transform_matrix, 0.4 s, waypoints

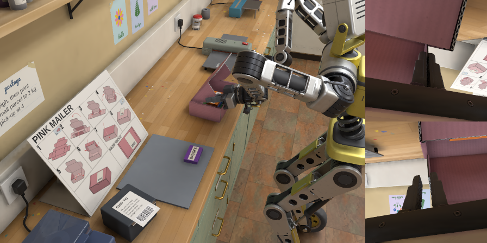R 437 -79 129, 89 -1 -46, -5 99 -13, 15. L 489 121 94, 93 0 -37, -1 100 -1, 2. Base. Camera 132 1244 862, 31 -74 -60, -92 -39 0
right matrix: -0.456 -0.052 0.889 0.437 -0.137 0.990 -0.013 -0.079 -0.879 -0.128 -0.459 0.129; gripper: 0.015
left matrix: -0.366 -0.007 0.930 0.489 -0.016 1.000 0.001 0.121 -0.930 -0.014 -0.367 0.094; gripper: 0.002
base: 0.000 0.000 0.000

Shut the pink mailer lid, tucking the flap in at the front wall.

right matrix: -0.591 -0.406 0.697 0.432 -0.573 0.819 -0.009 -0.104 -0.568 -0.405 -0.717 0.181; gripper: 0.022
left matrix: -0.365 -0.010 0.931 0.489 -0.016 1.000 0.004 0.121 -0.931 -0.013 -0.365 0.093; gripper: 0.000
